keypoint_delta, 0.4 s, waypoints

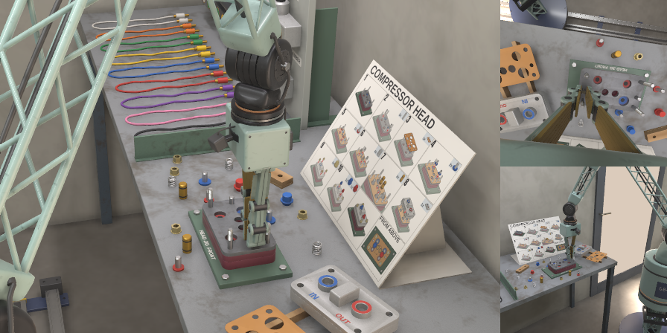R 29 850 1224, 0 100 0, -29 0 96, 12. Base. Camera 930, 1 50 86, 100 -3 0

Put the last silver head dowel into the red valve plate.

R500493500501500492496501507 B500500500
